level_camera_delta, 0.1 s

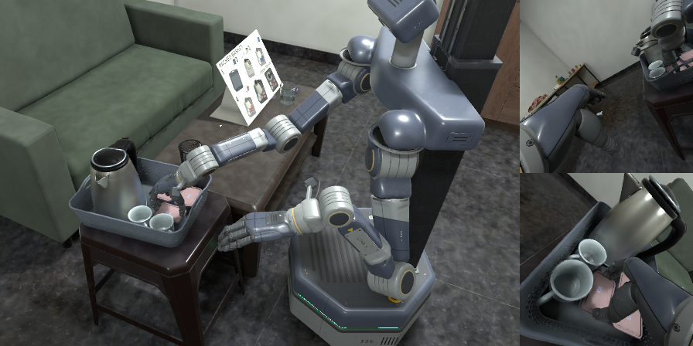R -241 926 929, -1 100 0, -93 -1 38, 68, tips 14 6 125, 24 87 126, 6 91 125, -10 42 56, -22 42 51. L -7 778 667, -40 91 0, 91 40 1, 96, tips 15 12 123, 21 -106 124, 4 -106 125, -13 -107 122, -28 -104 102. Base. Camera 1477, 2 64 77, 100 -3 0

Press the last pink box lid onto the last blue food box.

R502489502500500499485t502521499i499492500m500489499r500500500l501499501 L500499500500500500500 B500500500
